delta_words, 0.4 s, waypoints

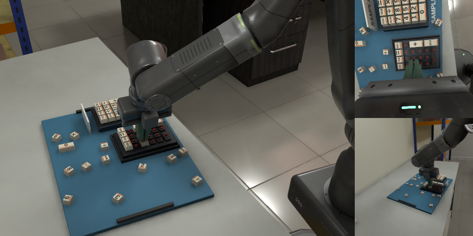R -84 627 770, -11 96 24, 93 1 38, 3. Base. Camera 685, 0 60 80, 100 1 0

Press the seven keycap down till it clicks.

R left 1 up 4 near 1 tipright 1 open 20 B500500500
